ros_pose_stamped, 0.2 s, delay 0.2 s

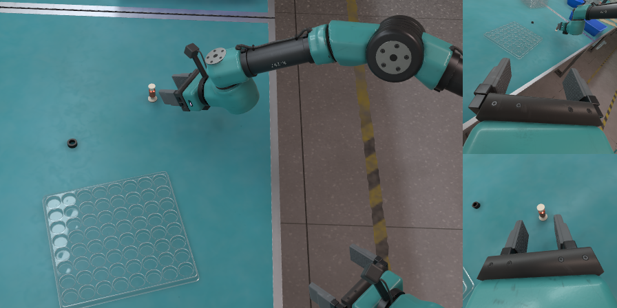R 957 -187 70, 89 -10 -44, -11 -99 0, 48. L 439 253 254, 89 -39 -22, -39 -92 6, 94. Camera 384 959 1379, 22 -60 -77, -92 -38 4
right_pose: {position: {x: 0.9569, y: -0.1870, z: 0.0704}, orientation: {x: 0.847, y: -0.048, z: 0.529, w: 0.032}}
right_gripper: {position: 0.0478}
left_pose: {position: {x: 0.4394, y: 0.2534, z: 0.2535}, orientation: {x: 0.770, y: -0.136, z: 0.606, w: 0.145}}
left_gripper: {position: 0.0940}

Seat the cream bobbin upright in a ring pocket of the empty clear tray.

right_pose: {position: {x: 0.9871, y: -0.1940, z: 0.0539}, orientation: {x: 0.848, y: -0.032, z: 0.528, w: 0.023}}
right_gripper: {position: 0.0448}
